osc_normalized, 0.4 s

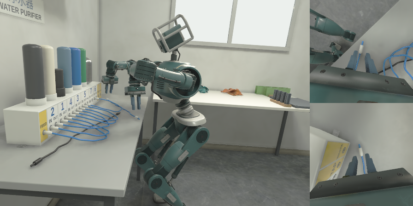R 386 -332 70, 6 -25 -97, -96 -27 1, 24. L 287 111 63, -5 23 -97, 97 24 0, 23. Base. Camera 579 1187 363, -34 -91 -23, -94 33 7

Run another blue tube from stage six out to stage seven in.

[0.009, -0.009, -0.047, 0.000, 0.000, 0.000, 0.56, 0.000, 0.002, -0.033, 0.000, 0.000, 0.000, 0.58, 0.000, 0.000, 0.000]
